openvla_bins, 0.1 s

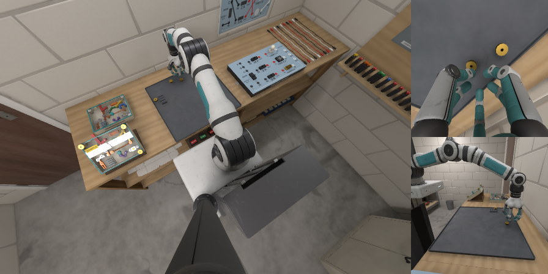R -194 -472 998, 0 36 93, -30 -89 34, 34, tips 0 -25 146, 24 -8 147, 14 20 147, -15 20 147, -24 -8 147. Base. Camera 825, 0 -36 -93

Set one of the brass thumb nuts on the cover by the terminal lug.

131 126 128 128 123 115 54 128 128 128 128 128 128 128 128 128 128 128 128 128 128 128 128 128 128
